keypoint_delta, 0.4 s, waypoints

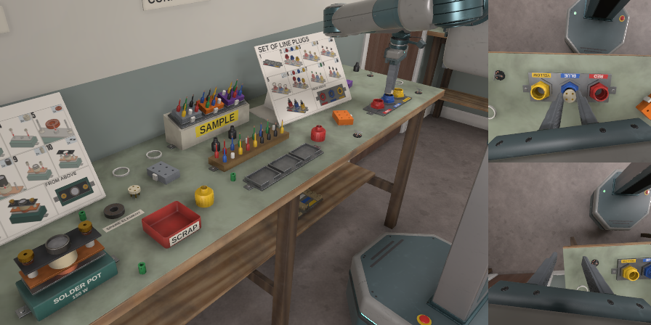R 891 525 1703, 0 100 0, -82 -1 -57, 62. L 594 583 1555, -1 100 0, -57 0 -82, 32. Base. Camera 651, 0 52 86, 100 0 0

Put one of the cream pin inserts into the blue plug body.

R500500501499500499500500497 L500516500502500503497499496
